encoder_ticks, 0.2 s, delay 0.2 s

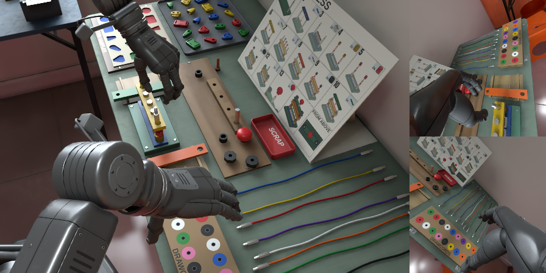R joints 126 73 -93 128 -95 75 -137, 439 -256 246, 0 0 -100, 97 25 0, 96, tips 15 -12 123, 21 106 124, 4 106 125, -13 107 122, -28 104 102. L joints 131 49 -117 120 92 -42 22, 462 107 176, 0 0 -100, -64 77 0, 39, tips 15 -20 124, 24 -74 125, 6 -74 125, -10 -40 66, -21 -39 60. Torso joints 173. Camera 377 -574 784, 18 64 -74, 96 -28 -1
3487,2882,985,3507,962,2899,491,96,15,-12,123,21,106,124,4,106,125,-13,107,122,-28,104,102,3537,2602,713,3417,3095,1569,2298,39,15,-20,124,24,-74,125,6,-74,125,-10,-40,66,-21,-39,60,173

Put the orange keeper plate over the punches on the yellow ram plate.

3482,2882,982,3508,958,2895,492,96,15,-12,123,21,106,124,4,106,125,-13,107,122,-28,104,102,3426,2522,769,3297,3252,1587,1978,39,15,-20,124,24,-73,125,6,-74,125,-10,-40,66,-21,-39,60,175
